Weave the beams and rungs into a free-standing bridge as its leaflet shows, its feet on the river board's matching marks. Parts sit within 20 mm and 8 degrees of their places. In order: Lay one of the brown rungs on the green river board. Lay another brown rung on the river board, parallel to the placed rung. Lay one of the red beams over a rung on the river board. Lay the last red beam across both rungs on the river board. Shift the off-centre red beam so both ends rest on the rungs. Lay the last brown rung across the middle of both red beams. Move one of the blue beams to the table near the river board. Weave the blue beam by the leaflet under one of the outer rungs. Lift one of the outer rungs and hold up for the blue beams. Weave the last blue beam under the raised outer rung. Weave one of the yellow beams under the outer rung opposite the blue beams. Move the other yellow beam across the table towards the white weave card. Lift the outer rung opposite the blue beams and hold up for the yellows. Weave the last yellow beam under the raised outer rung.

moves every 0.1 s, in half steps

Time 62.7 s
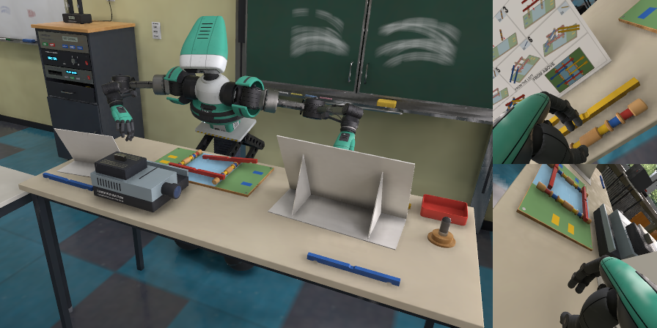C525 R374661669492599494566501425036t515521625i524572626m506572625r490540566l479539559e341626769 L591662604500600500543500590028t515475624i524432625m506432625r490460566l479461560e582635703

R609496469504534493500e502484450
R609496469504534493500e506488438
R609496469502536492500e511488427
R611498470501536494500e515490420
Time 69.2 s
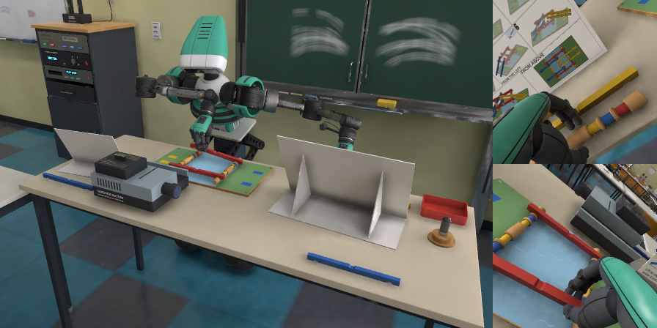C525 R460665648504600499456501410009t515533624i524556626m506557625r490542556l478542551e389613702 L590673603500600499542501591032t515476624i524430625m506429627r490460566l479461560e582636704

R496526500496506489500
R497526501
R497524501499502497500 Lm500501499
R500514500
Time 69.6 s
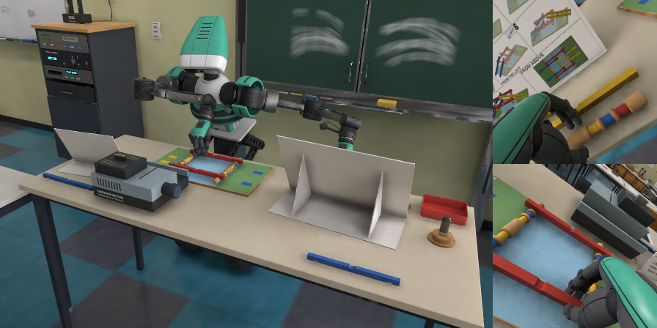C525 R459669648508600498454502411009t514533624i524556626m506557625r490542556l478542551e387615702 L590672603500600500542500591032t515476624i524430625m506429626r490460566l479461560e582636703

R500506500
Lm500501500
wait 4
L501500498
hold
hold
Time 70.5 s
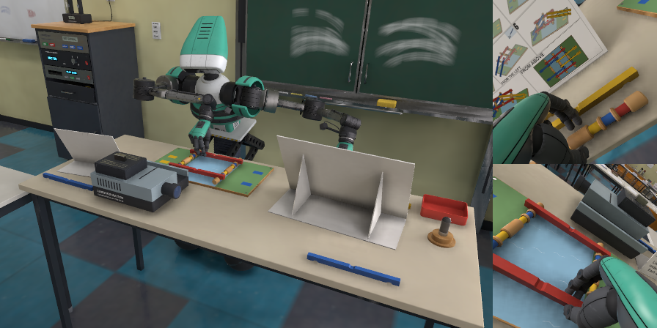C525 R459669648508600497454501411009t514533624i524556626m506557625r490542556l478542551e387615702 L590672602500600500542500591032t515477624i524430625m506430625r490460566l479461560e582636703

hold
R500502500
R500500500
hold
L500500500
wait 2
L500502500t501497500i500501500m500501500
